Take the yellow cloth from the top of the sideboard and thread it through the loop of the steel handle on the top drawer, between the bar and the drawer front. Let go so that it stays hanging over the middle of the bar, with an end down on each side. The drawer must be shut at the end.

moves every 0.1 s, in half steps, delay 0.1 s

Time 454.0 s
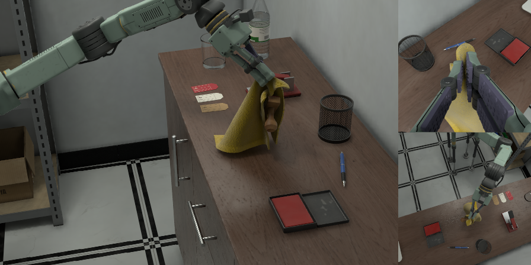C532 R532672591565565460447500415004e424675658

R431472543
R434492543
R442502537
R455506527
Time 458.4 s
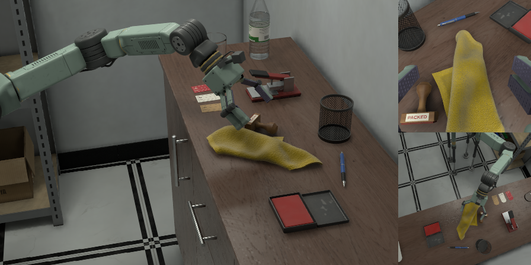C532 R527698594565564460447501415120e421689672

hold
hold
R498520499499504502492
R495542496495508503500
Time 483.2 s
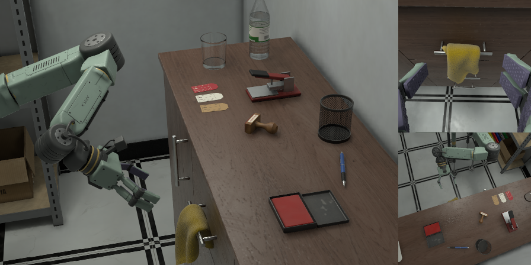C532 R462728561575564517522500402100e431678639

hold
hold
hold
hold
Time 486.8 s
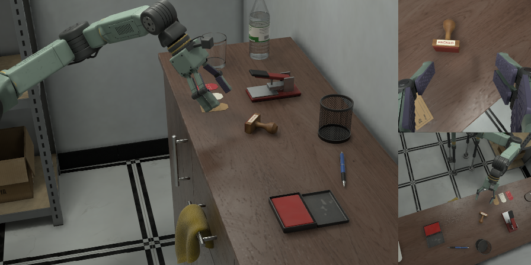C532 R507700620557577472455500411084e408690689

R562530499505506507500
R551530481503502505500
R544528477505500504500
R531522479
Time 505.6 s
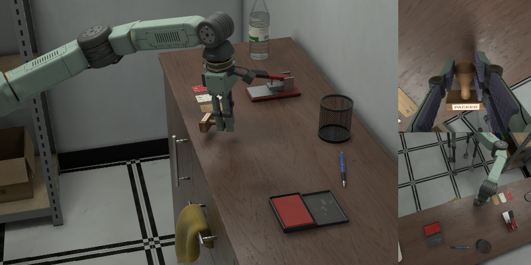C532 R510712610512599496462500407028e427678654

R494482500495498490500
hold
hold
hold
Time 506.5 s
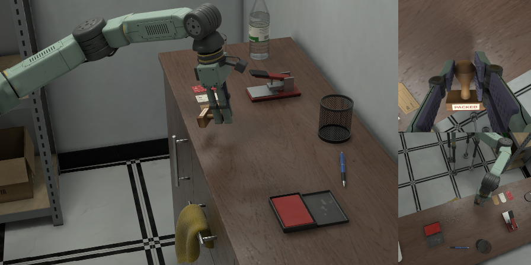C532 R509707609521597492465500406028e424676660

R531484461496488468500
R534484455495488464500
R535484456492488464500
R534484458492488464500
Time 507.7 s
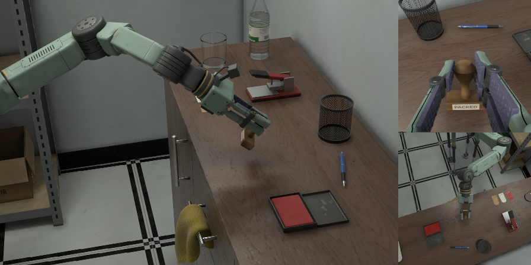C532 R529698584582557496492504400028e424674658

R535484454495488464500
R539492449496488462500
R543500445497486463500
R551516436500486463500
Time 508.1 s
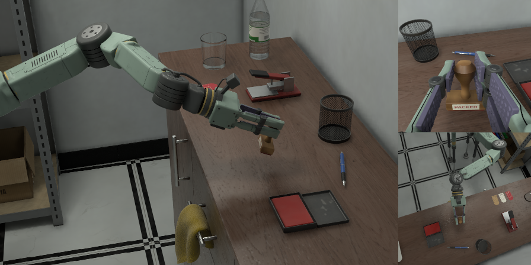C532 R536695574594535502502501400028e429677648

R553526433502486464500
R543536445504488471500e522542405
R530536460503492479500e510522424
R516530482e503506457
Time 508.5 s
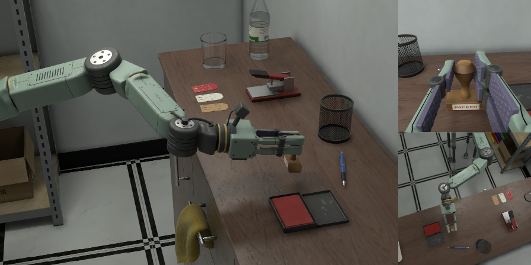C532 R546700561599512512512500401028e434687629

R505524494500498497500e500502482
R500514503e500500497
Re498494499
hold
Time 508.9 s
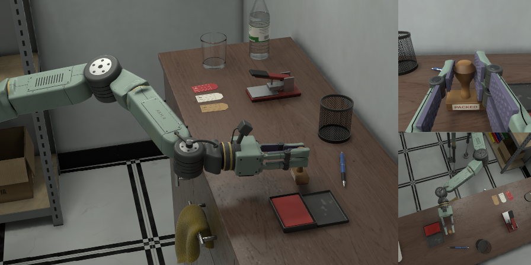C532 R548705559599507513513500401028e435688623

hold
hold
R500504500
R500508500e500494494
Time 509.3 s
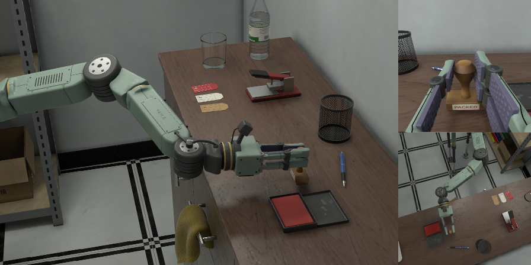C532 R548705559599507514514500401028e435687623

R500512500e498490493
R500508500e498490493
R498508499e498494496
R498506499e500498497
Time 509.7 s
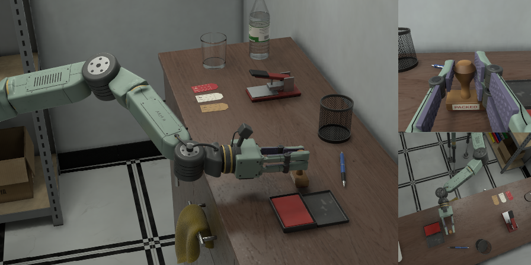C532 R548707559599507514514500401028e434686622

R500506500e500502500
hold
R502504501
R500506500
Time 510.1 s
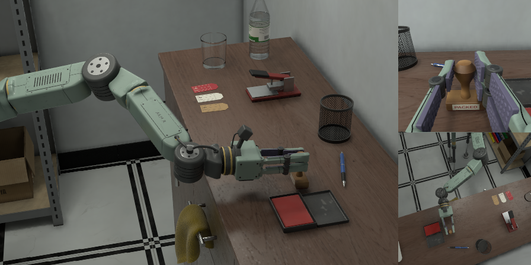C532 R548708559599507513514500401028e434686622

R500508500
R500500500
hold
hold
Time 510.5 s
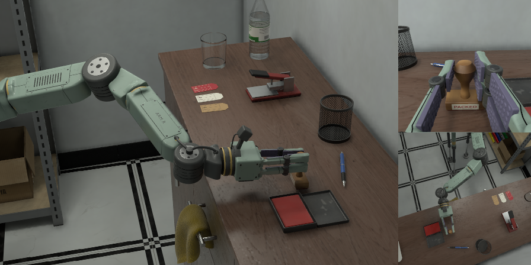C532 R547708559599507514514500401027e434686622

hold
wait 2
R500500500500500500516
hold
hold
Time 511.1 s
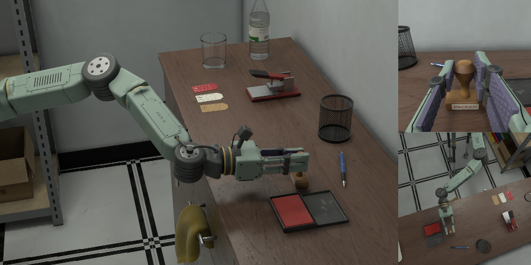C532 R548708559599507514514500401028e434686622

hold
hold
hold
R500500500500500500516
hold
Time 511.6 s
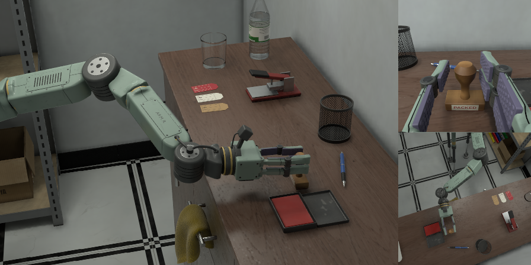C532 R548708559599507514514500401044e434686622

hold
hold
hold
hold
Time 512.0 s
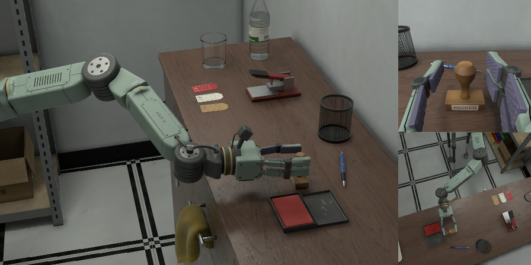C532 R548708559599507514514500401060e434686622

R494498498500500500511
R477494496
R454486495500500500515
R428476491500502506500
R413468488499504513508
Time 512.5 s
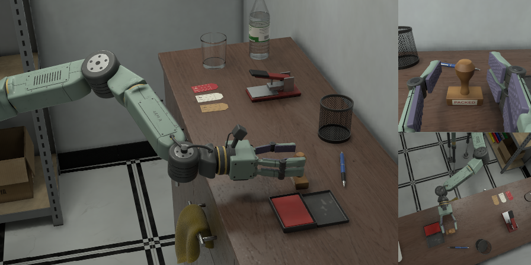C532 R543707558599507514514500401070e434684624

R411458486499506523500
R418456487497508531504e480454541
R421454487497510537500e487478542
R423454488497510537505e494498537
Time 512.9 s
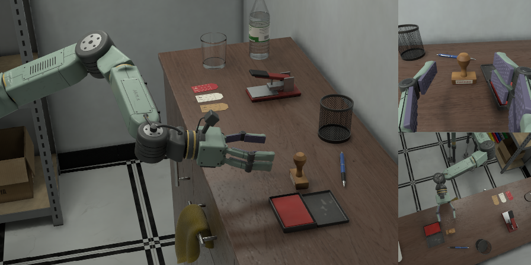C532 R526699556597521509509501400081e430673632

R428458488498510533500e500512527
R437462490498508530505e500506516
R450470494499506526500e499500507
R467480495498504517500e502502501
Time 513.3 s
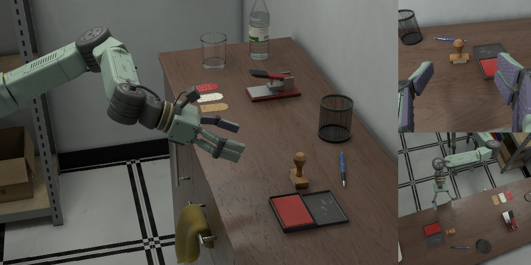C532 R511691554590543502502500400089e429674638

R486492498e503506500
R496498499500500503500
hold
hold
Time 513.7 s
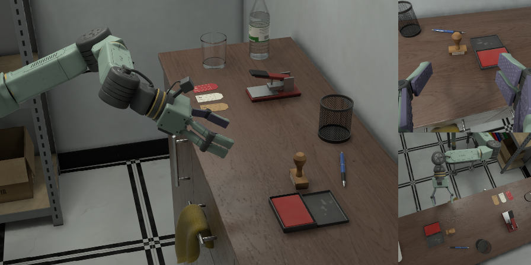C532 R506688553587550500500500400090e430674639

hold
hold
hold
hold
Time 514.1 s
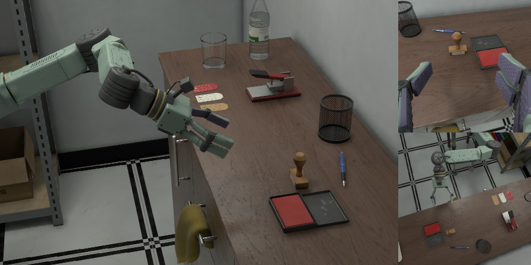C532 R506688553587550500500500400090e430674639

hold
hold
hold
hold
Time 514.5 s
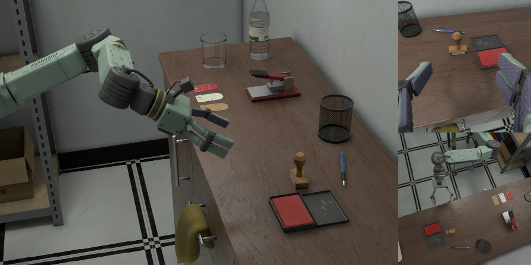C532 R506688553587550500500500400090e430674639

done
